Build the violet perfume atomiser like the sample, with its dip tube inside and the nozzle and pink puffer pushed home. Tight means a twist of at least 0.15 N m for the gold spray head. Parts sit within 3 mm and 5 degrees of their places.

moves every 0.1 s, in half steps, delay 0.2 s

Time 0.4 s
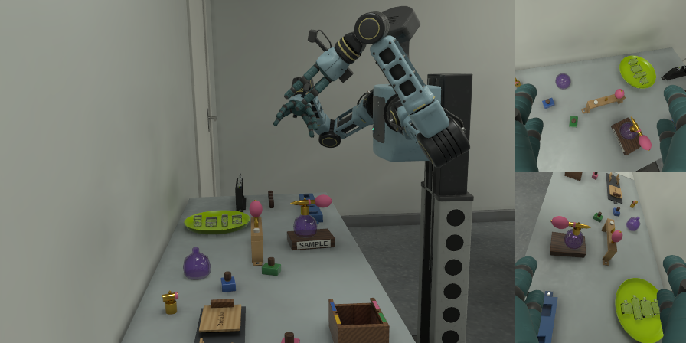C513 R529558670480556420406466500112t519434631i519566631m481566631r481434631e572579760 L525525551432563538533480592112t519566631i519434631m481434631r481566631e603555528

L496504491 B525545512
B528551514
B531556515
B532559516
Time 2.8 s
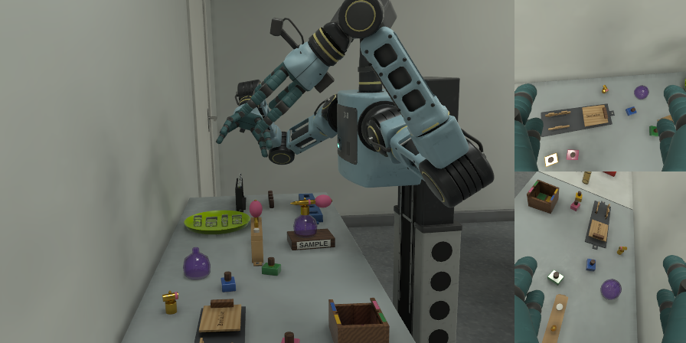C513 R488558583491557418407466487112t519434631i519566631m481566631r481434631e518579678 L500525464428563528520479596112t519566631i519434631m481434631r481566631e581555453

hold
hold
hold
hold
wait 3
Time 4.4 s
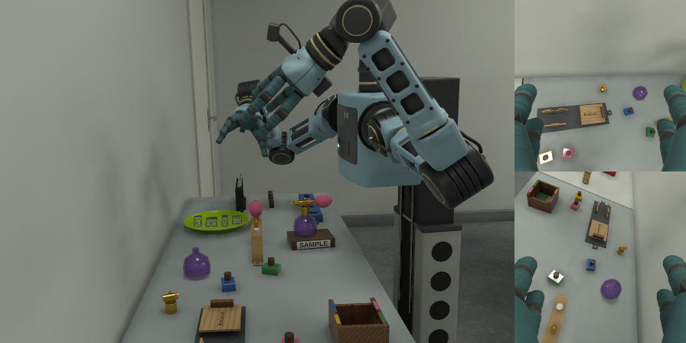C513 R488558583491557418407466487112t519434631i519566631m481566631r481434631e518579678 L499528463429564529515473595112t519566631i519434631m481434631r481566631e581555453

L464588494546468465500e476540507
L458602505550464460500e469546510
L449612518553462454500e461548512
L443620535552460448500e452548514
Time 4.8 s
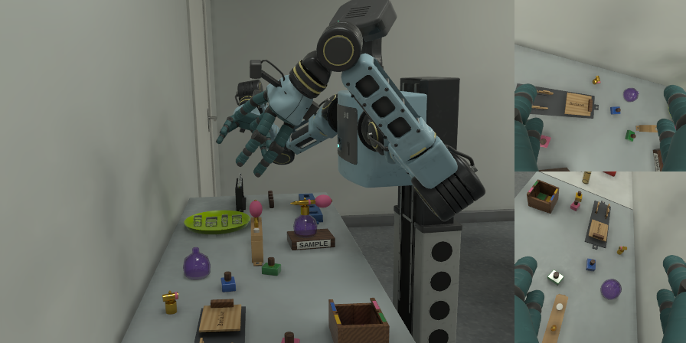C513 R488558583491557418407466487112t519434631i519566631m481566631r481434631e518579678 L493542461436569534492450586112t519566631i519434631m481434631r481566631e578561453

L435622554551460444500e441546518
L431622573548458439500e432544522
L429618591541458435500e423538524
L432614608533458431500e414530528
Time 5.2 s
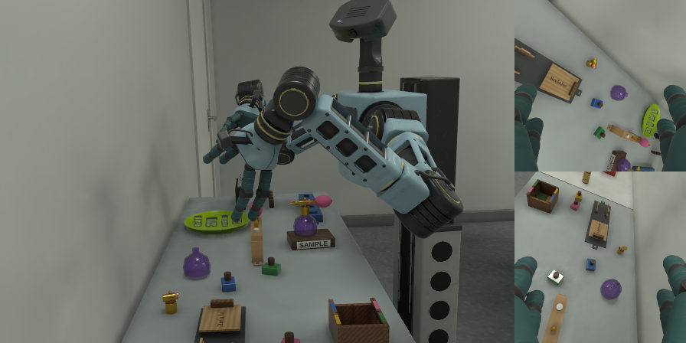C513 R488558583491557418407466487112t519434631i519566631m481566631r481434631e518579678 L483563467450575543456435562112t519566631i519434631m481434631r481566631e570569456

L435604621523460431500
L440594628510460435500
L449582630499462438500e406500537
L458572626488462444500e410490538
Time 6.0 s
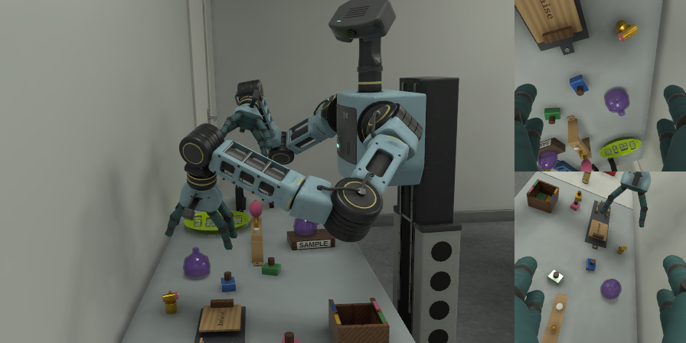C513 R488558583491557418407466487112t519434631i519566631m481566631r481434631e518579678 L465596506492593537403484517112t519566631i519434631m481434631r481566631e540574467

L488530546465468484500e447466529
L491522533465472490500e455468527
L491516521470476496500e464472523
L496510511476482499500e474476517
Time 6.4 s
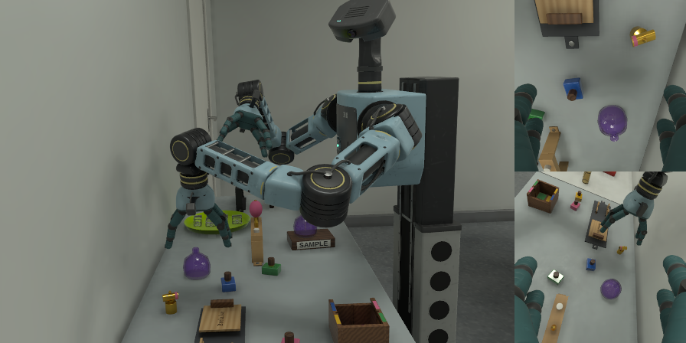C513 R488558583491557418407466487112t519434631i519566631m481566631r481434631e518579678 L462603516500599515400500499112t519566631i519434631m481434631r481566631e529568473

L496506507484488501500e481482512
hold
hold
hold
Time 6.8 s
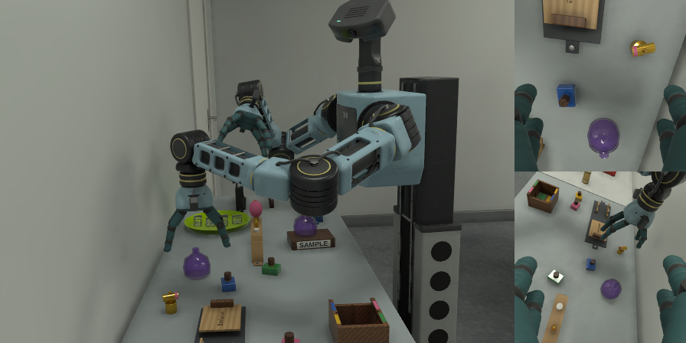C513 R488558583491557418407466487112t519434631i519566631m481566631r481434631e518579678 L461605518500600501401500488112t519566631i519434631m481434631r481566631e524564476

L502500500500500500500
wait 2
R502506500503496505500t500512500i500488500m500488500r500512500 L495504495t500488500i500512500m500512500r500488500
R504512499508492512500 L486512491
R505526497515484524500t500511500i500489500m500489500r500511500 L469526481t500489500i500511500m500511500r500489500
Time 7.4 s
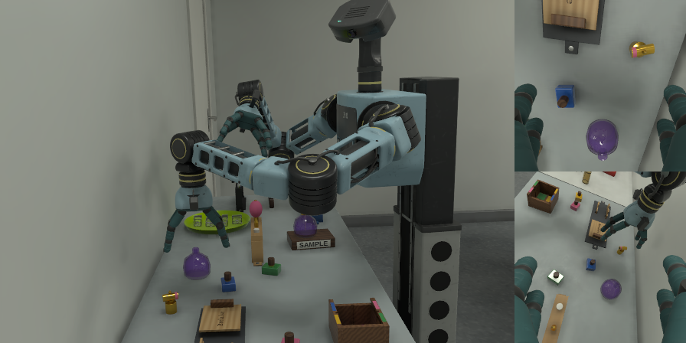C513 R488558583491557418407466487112t519434631i519565631m481565631r481435631e518579678 L460605518500600500401500488112t519566631i519434631m481434631r481566631e524563476

R505538495521476533500t500510499i500490499m500490499r500510499 L454540476t500489499i500511499m500510499r500490499
R506550493528468541500t500511498i500490499m500490499r500510499 L445552470t500489500i500511500m500511500r500489500
R506558491533462546500t500511493i500489495m500489495r500511495 L441558469t500489500i500511500m500511500r500489500
R506562491536456549500t500515485i500488488m500488488r500512488 L451558471t500494500i500509500m500509500r500491500
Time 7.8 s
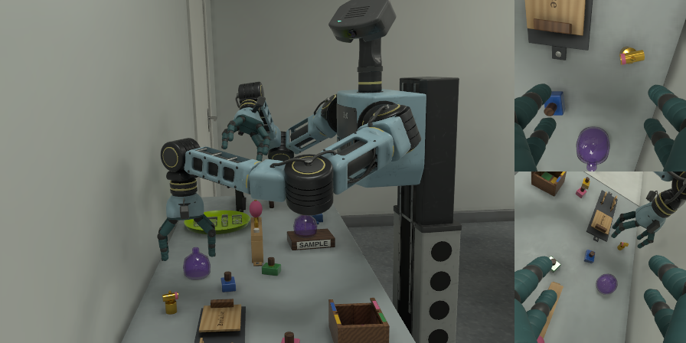C513 R489563583491563423415455474084t519450631i519551631m481551631r481449631e518579678 L455610515501600500401501488084t519549631i519449631m481449631r481551631e522564478

R506564491538454549500t500516483i500483482m500483482r500517482 L466552478t500478497i500534495m500534495r500466495
R506564491539450547500t500513486i500486484m500486484r500514484 L482538488t500494500i500509500m500509500r500491500
R508564491538448543500t500505495i500489489m500489489r500511489 L493524494t500503500i500496500m500496500r500504500
R508564491538446541500t500502497i500496495m500496495r500504495 L498512498
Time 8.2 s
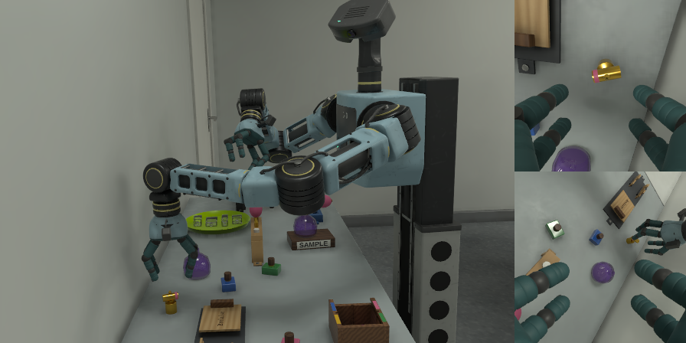C513 R489575581489575435440443443048t519470615i519534619m481534619r481466619e515577676 L446620511501600500401501488046t519532630i519470631m481470631r481530631e518565484

R506564491539446537500t500502499i500496499m500496499r500504499
R506564489539444535500t500511494i500485493m500485493r500515493
R506564491540442533500t500505498i500493497m500493497r500507497 Lt500501500
R506566491539440529500t500498501i500503500m500503500r500497500
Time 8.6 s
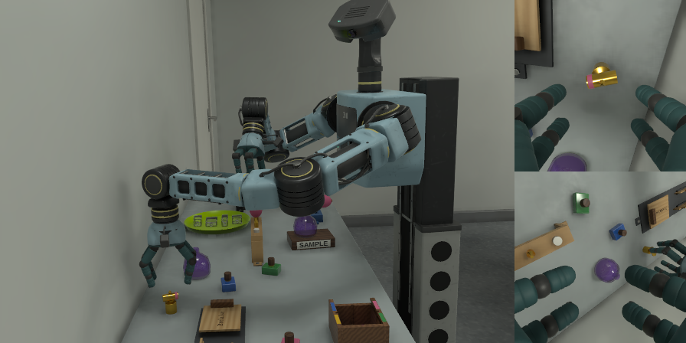C513 R490586580488586450477449417036t519474611i519526612m481526612r481474612e512576673 L445622510500600500401500488064t519540631i519460631m481460631r481540631e518566485

R508566491539438527500
R508566491540438523500
R506564491539438521500t500498500
R506564491537440516500
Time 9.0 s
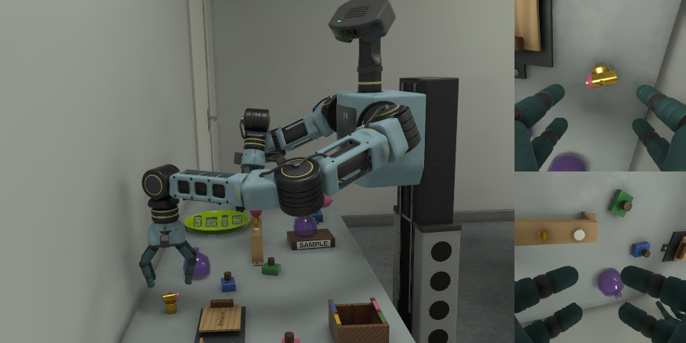C513 R491598578488594467517470406033t519475611i519525610m481525610r481475610e508575667 L445622510500600500401500488065t519541631i519460631m481459631r481541631e518566485

R504564491534446513500
R504560493527456510500
R501552494519468506500
R501540496511480504500
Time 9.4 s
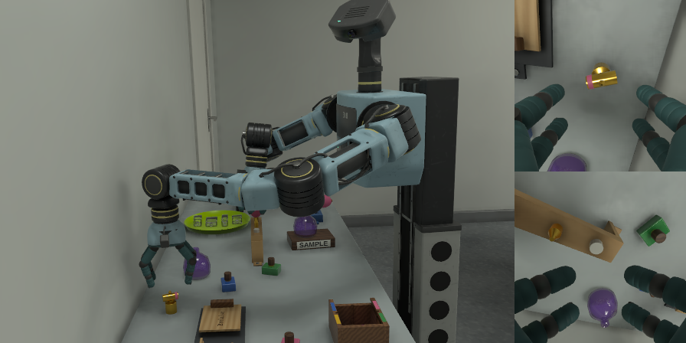C513 R491608577487598483547491412036t519474611i519526611m481526611r481474611e505574660 L445622510500600500401500488065t519541631i519460631m481459631r481541631e518566485

R500528498
hold
R502506500
hold
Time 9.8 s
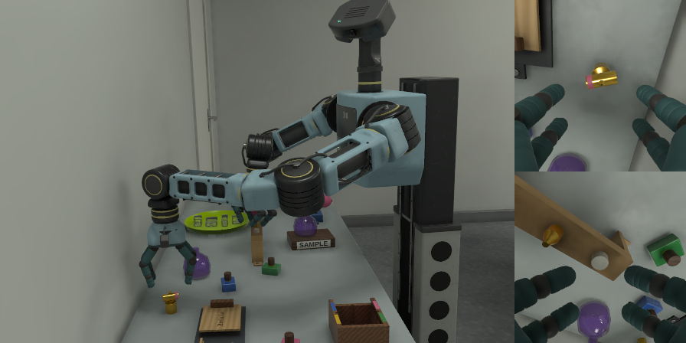C513 R491617576486599490561500420036t519474611i519526611m481526611r481474611e504575657 L445622510500600500401500488065t519541631i519459631m481459631r481541631e518566485

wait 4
L503498503
R503498503 L505498503
hold
hold
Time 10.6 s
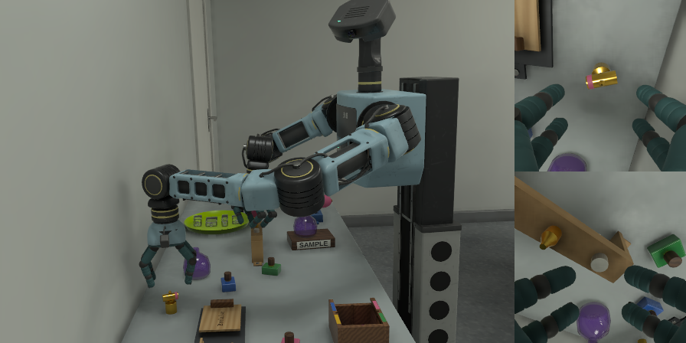C513 R491617576486598490560500420036t519474611i519526611m481526611r481474611e504576657 L445622510500600500401500488065t519541631i519459631m481459631r481541631e518566485

R502498500
L502498500
hold
R502500500t500503498i500497498m500497498r500503498 L502500500t500495500i500505500m500505500r500495500
R500506500 L502506500
R498512500t500504499 L502518500t500495500
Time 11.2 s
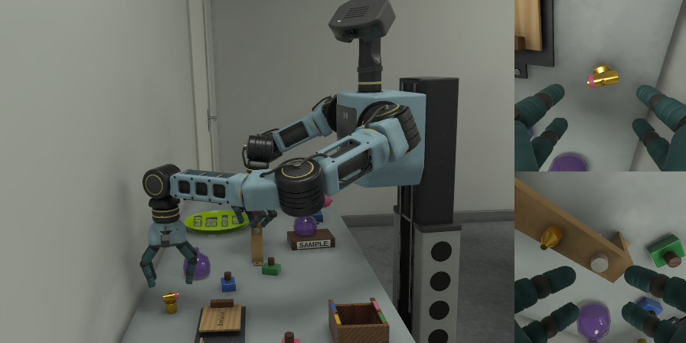C513 R491617576486598490560500420036t519474611i519526611m481526611r481474611e504576657 L446622510500600500401500488065t519541631i519459631m481459631r481541631e518566485

R497516497t500505500i500496500m500496500r500504500 L502530502t500495500i500505500m500505500r500495500
R497518497t500505500i500495500m500495500r500505500 L500542502t500495500i500505500m500505500r500495500
R497518497t500505500i500495500m500495500r500505500 L500550500t500495500i500505500m500505500r500495500
R498514498t500505500i500495500m500495500r500505500 L500550500t500495500i500505500m500505500r500495500
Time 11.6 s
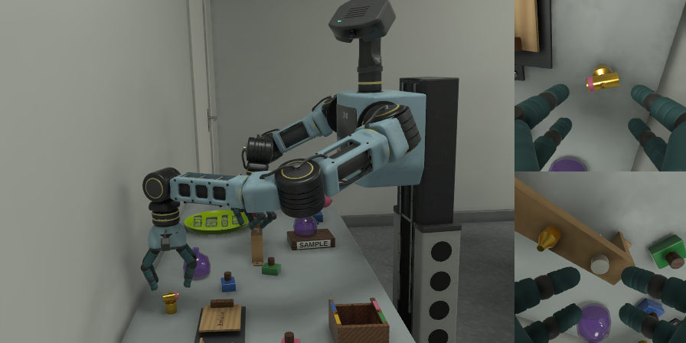C513 R490619576486598490560500420029t519478609i519523609m481523609r481477609e504576657 L446625510500600500401500488054t519535631i519464631m481464631r481536631e518567485

R500508500t500505500i500495500m500495500r500505500 L500544500t500495500i500505500m500505500r500495500
R502506500t500505500i500495500m500495500r500505500 L500532500t500495500i500505500m500505500r500495500
R502506502t500505500i500495500m500495500r500505500 L502520500t500495500i500505500m500505500r500495500
R502506502t500503500i500495500m500495500r500505500 L502510502t500495500i500505500m500505500r500495500
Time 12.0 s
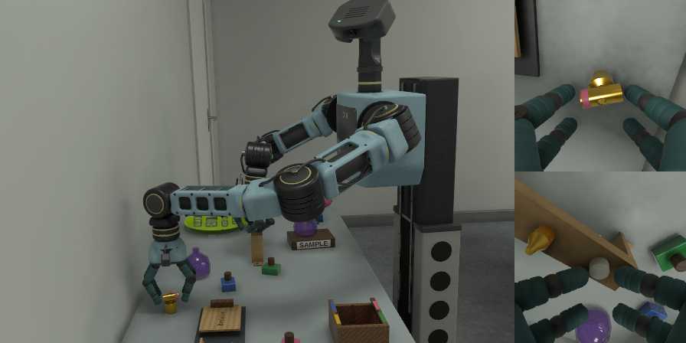C513 R490621575486598490560500420017t519484609i519517609m481517609r481483609e505577657 L445633510500600500401500488043t519529631i519470631m481470631r481530631e518570487

R502506500t500499500i500500499m500495500r500505500 Lt500495500i500506500m500506500r500494500
R502508500m500495500r500505500 Lt500495500i500506500m500506500r500494500
Rm500495500r500505500 Lt500495500i500506500m500506500r500494500
Rm500495500r500505500 Lt500495500i500506500m500506500r500494500
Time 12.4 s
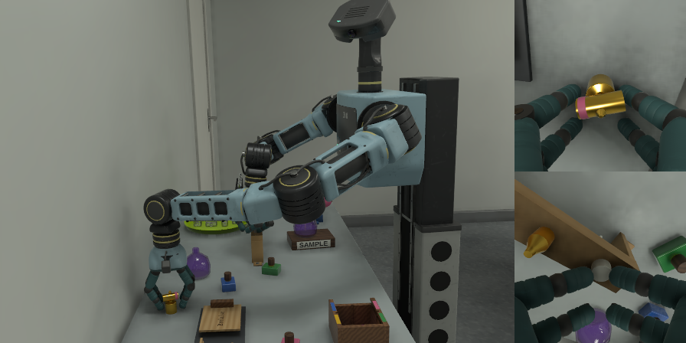C513 R490622575486598490560500420011t519487609i519514610m481512609r481488609e505577657 L445636510500600500401500488031t519523631i519476631m481475631r481525631e518571488

Ri500501501m500497500r500503500 Lt500495500i500506500m500506500r500494500
Rt500501500i500498500m500499498r500501498 Lt500501500i500501500m500506500r500494500
Rt500502499i500496498m500497496r500503496 Lt500501500m500506500r500494500
Rt500503498i500494497m500495495r500505495 Lm500506500r500494500
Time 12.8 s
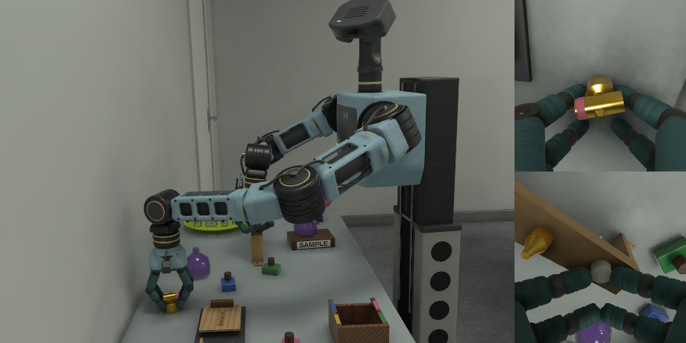C513 R490622575486599490560500420012t519487608i519515608m481507609r481493609e505577657 L445636510500600500401500488022t519518631i519480632m481482631r481518631e518571488

Lm500506500r500494500
Rt500503499 Lm500506500r500494500
R504496501i500495498 Lm500506500r500494500
R503486503 Lt500499499i500502499m500504499r500496499
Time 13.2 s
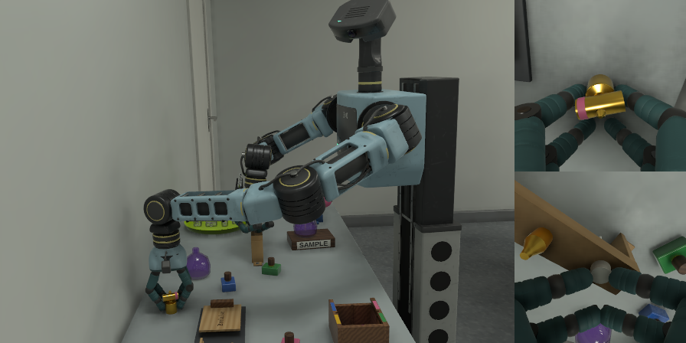C513 R490622575486599490560500420011t519487607i519514607m481506607r481494607e505577657 L445636510500600500401500488023t519520632i519480632m481489631r481511631e518571488

R504470501 Lt500495499i500508498m500504498r500496498
R502452500 Lt500492497i500512496m500509495r500491495
R502434500 Lt500490497i500515495m500512494r500489494
R500424500 Lm500511494
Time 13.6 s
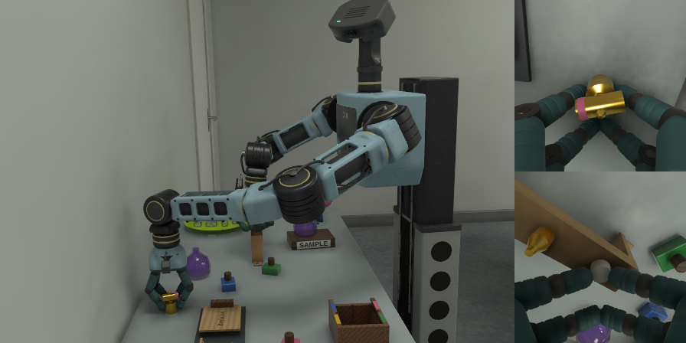C513 R490621575486598490560500420011t519487608i519514608m481506607r481494607e504577657 L445636510500600500401500488022t519519631i519481631m481493631r481507631e518571488

R498418500 L502494500i500515495r500489495
R488424491 L502486500498498500500
R473438482e475450472 L502474502
R450458467e475448466 L502462502500488500500
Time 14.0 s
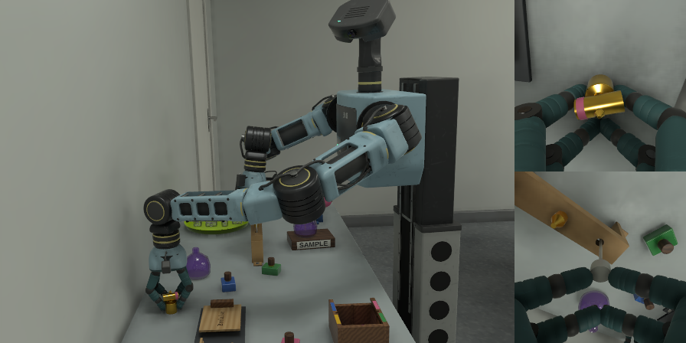C513 R490610575486598489560500420011t519487608i519514608m481506607r481494607e502573655 L445636510500600500401500488020t519518631i519482631m481494630r481506630e518571488

R426478453e478456452 L501452504500474500500
R406494441 L503448507500450500500
R396506434 L504450511500426500500
R396512434 L503456513500406500500
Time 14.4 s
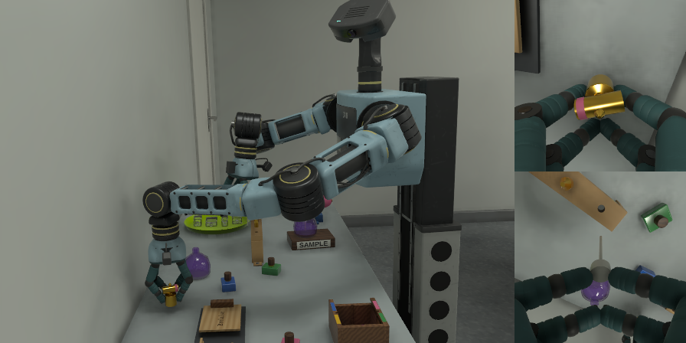C513 R482600570486599490560500420011t519487608i519514608m481506607r481494607e498565650 L445631510500600500402500481020t519518631i519482631m481494630r481506630e518569487

R403514438 L503460515500392500500
R421512450 L503462515500382500500
R442508465 L504464517500378500500
R465504480 L504464517500378500500
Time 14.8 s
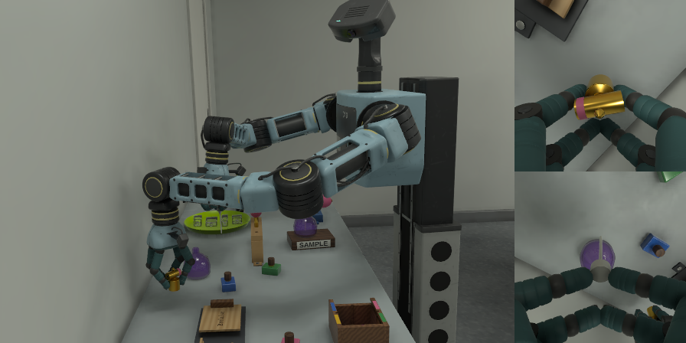C513 R464602559488599490560500420011t519487608i519514608m481506607r481494607e496561636 L445623512500600500423500436020t519518631i519482631m481494630r481506630e518568487

R483502492 L504466519500378500500
L502466517500384500500
L503470515500396500500
L503476513500414500500
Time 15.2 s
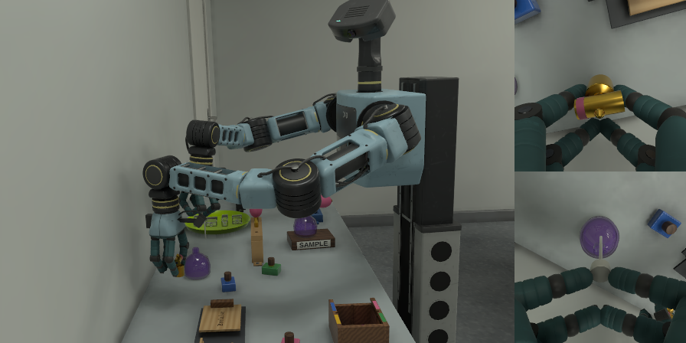C513 R456603554487599490560500420011t519487608i519514608m481506607r481494607e496559628 L445617514500600500485500401020t519518631i519482631m481494630r481506630e517567488

L502482509500438500500
L503488507500460500500e496506511
hold
hold
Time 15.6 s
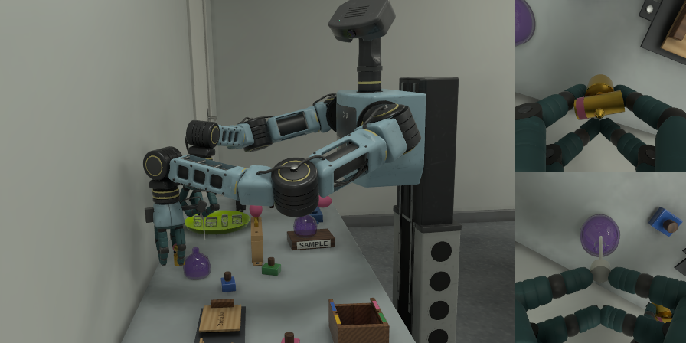C513 R456603554486598490560500420011t519487608i519514608m481506607r481494607e496559628 L445613517500600500538500408020t519518631i519482631m481494630r481506630e516567489

hold
hold
R497498497
R490500492
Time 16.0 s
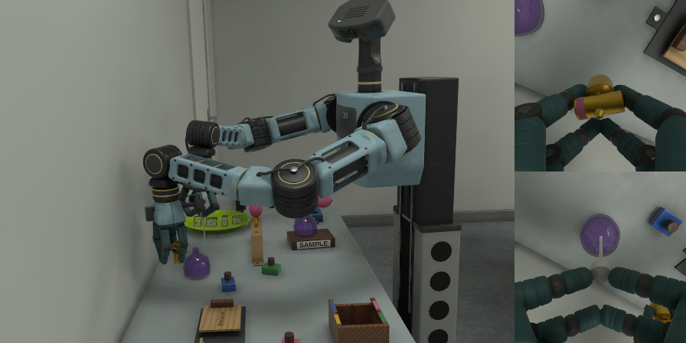C513 R456603554486598490560500420011t519487608i519514608m481506607r481494607e496560628 L445612517500600500546500411020t519518631i519482631m481494630r481506630e516568490

R481500486
R475502482502500500500 L502498500
R477502485
R484504488
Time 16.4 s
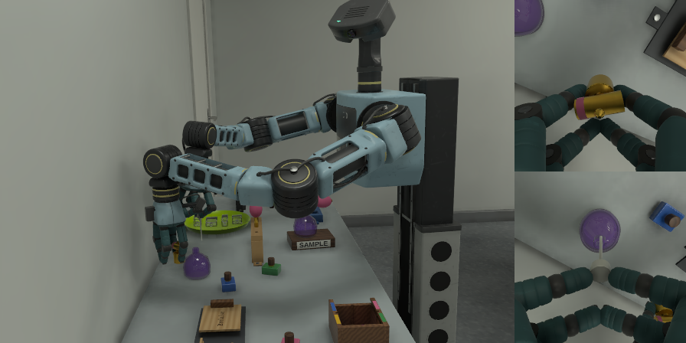C513 R453603552486599490560500420011t519487608i519514608m481506607r481494607e496559626 L445612517500600500546500411020t519518631i519482631m481494630r481506630e516568490

R493506494
R498508500
R502510502
R502514502
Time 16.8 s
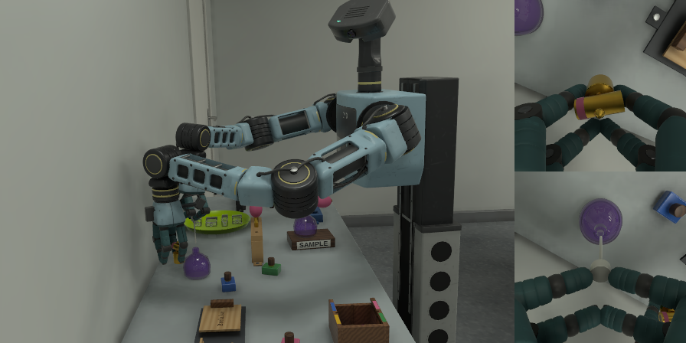C513 R450604550486599491560501420011t519487608i519514608m481506607r481494607e497558621 L445612517500600500546500411020t519518631i519482631m481494630r481506630e516568490

R503516503
R503520503
R503528503
R502536502
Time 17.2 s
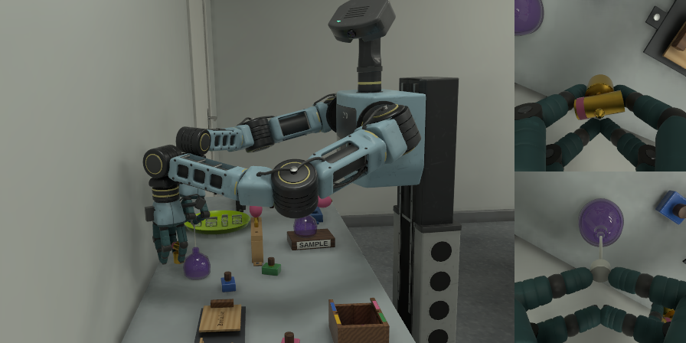C513 R450607550486599491560501420011t519487608i519514608m481506607r481494607e497559621 L445612517500600500546500411020t519518631i519482631m481494630r481506630e516568490

R502550502
R502558502
R502556502
R503550503
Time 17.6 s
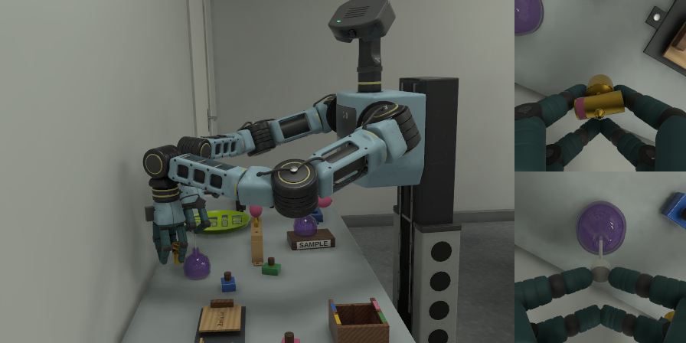C513 R450614550486599491560501420011t519487608i519514608m481506607r481494607e498561620 L445612517500600500546500411020t519518631i519482631m481494630r481506630e516568490

R503534503
R503522503
hold
hold
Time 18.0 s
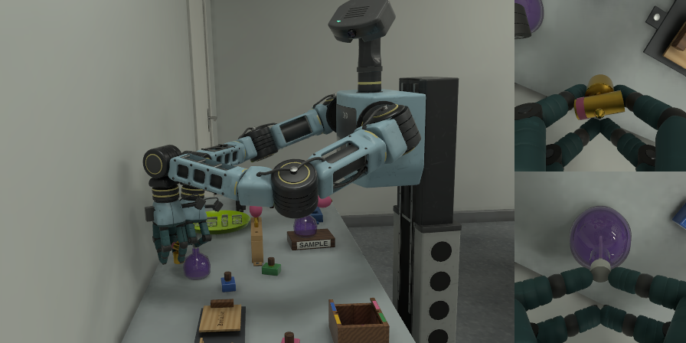C513 R450622550486599491560501420011t519487608i519514608m481506607r481494607e499565620 L445612517500600500546500411020t519518631i519482631m481494630r481506630e516568490

hold
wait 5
Rt500502501i500496500m500498501r500502501
Rt500491513i500507513m500510514r500490514
Rt500473523i500529524m500534525r500466525
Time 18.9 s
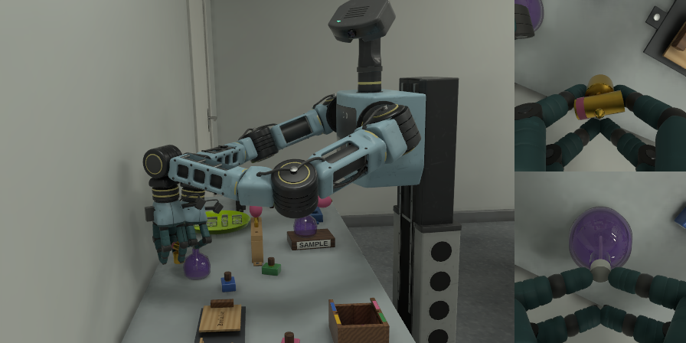C513 R450623550486599491560501420011t519487608i519514608m481506607r481494607e500566620 L445612517500600500546500411020t519518631i519482631m481494630r481506630e516568490

Rt500453521i500544522m500552522r500448522
Rt500457510i500541512m500550511r500450511
Rm500531501r500469501
Rt500490498i500514499m500516498r500484498
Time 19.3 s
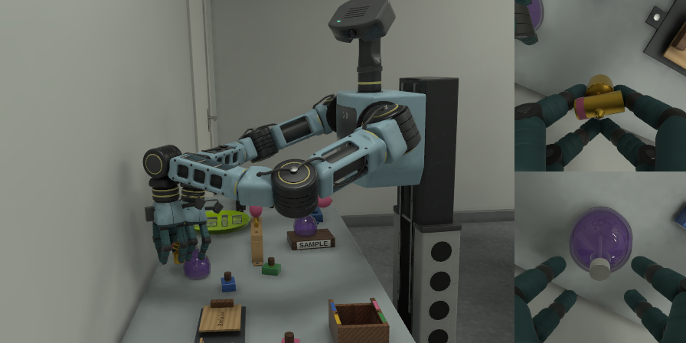C513 R450623550486599491560501420076t519452633i519544632m481541633r481459633e500566620 L445612517500600500546500411020t519518631i519482631m481494630r481506630e516568490

R503498505i500509498m500507498r500493498 Lr500490495
Ri500505499 Lm500509494r500491495
R503496505t500504499i500497499m500496499r500504499 Lt500489496i500520491m500514492r500486492
R503494505496504499500m500495500r500505500 Lt500488496i500521491m500516492r500484491
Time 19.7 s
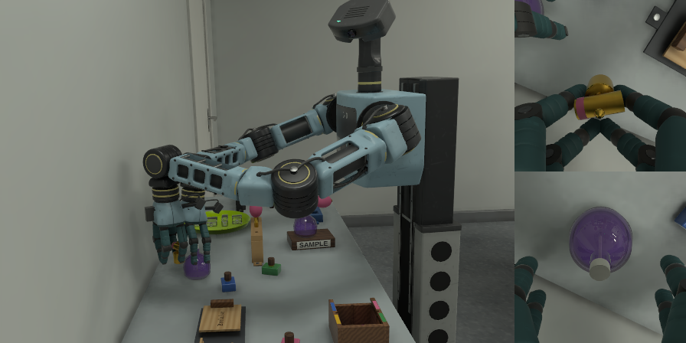C513 R450623550486599491560501420112t519435631i519564632m481564631r481436631e500566620 L445612517500600500546500411020t519518631i519482631m481494630r481506630e516568490

R503490507492510498500t500504500m500495500r500505500 Li500522491m500516492
R503490513485518495500t500503500i500498500m500498500r500502500e493502531 Li500521491
R504492517477530491500t500505502i500494502m500493502r500507502
R503496523468540485500t500503500i500498500m500498500r500502500
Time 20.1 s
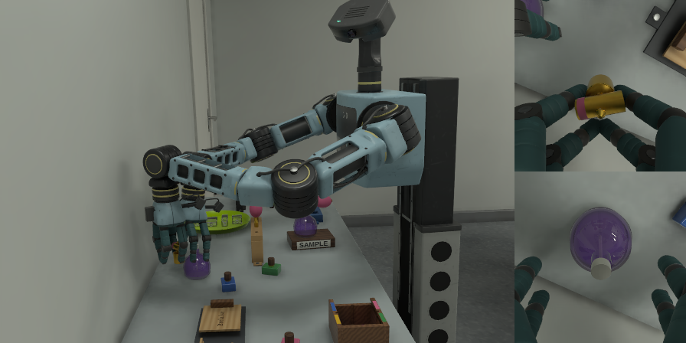C513 R450622551486598488558498418105t519439631i519561631m481560631r481440631e499566621 L445612517500600500546500411019t519518631i519483631m481494630r481505630e516568490

R504500528463548480500t500504501i500492502m500492502r500508502
R502502529460552477500t500509501i500485502m500485502r500515502
R504506529458554475500t500501500i500498500m500497500r500503500
R502508529459554471500t500497499i500505498m500506498r500494498
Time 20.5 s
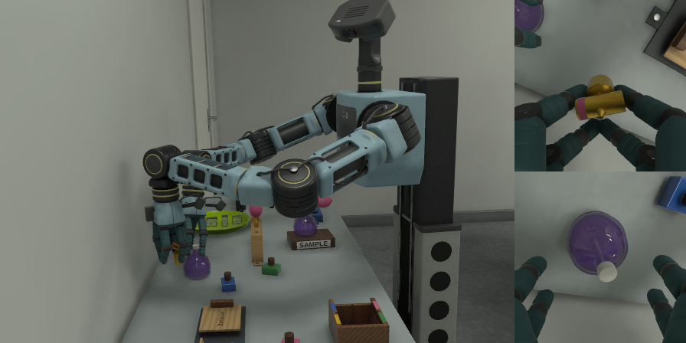C513 R451621554490596473536478409095t519444632i519555632m481554632r481446632e499569631 L445612517500600500546500411019t519518631i519483631m481494630r481505630e516568490

R502508529458552466500
R502506529459550464500
R502508527461548461500
R502508527462546459500
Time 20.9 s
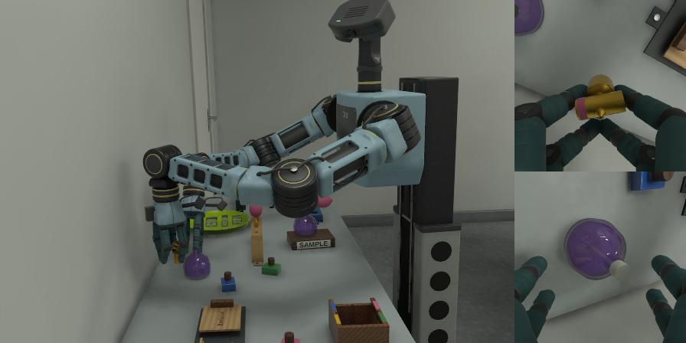C513 R451623558495588453500453412097t519443631i519556632m481556631r481444631e502577642 L445612517500600500546500411019t519518631i519483631m481494630r481505630e516568490

R502508527463544455500i500501500
R502508527463542453500
R502508527466540450500 L503494507
R502508527466538448500 L502488517
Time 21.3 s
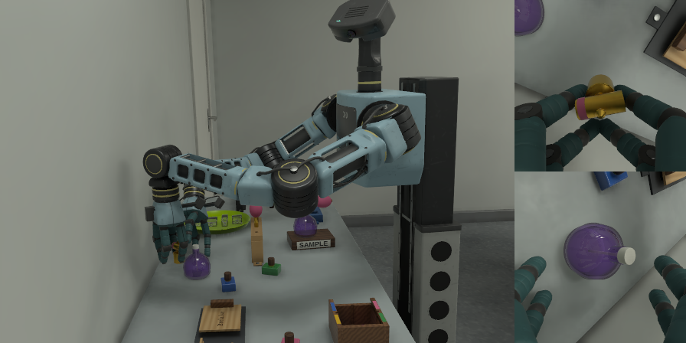C513 R451624562500576435464439430099t519443631i519558631m481558631r481443631e507584650 L445612517500600500546500411019t519518631i519483631m481494630r481505630e516568490

R502508527467536446500 L502480537
R502508527467532444500 L503474562
R502508527468530442500 L504476587
R502508527468526440500 L505484608
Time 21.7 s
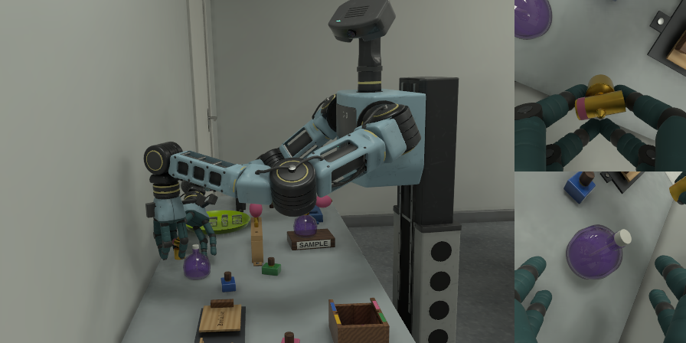C513 R451625566504560420431444454099t519442631i519558631m481558631r481442631e512589653 L445610521500600500546500411019t519518631i519483631m481494630r481505630e516568491

R503510525470524438500 L504498613
R503510525470520438500 L505510610502500500500
R504510519472518441500 L503518589
R504512511475514445500 L504520564
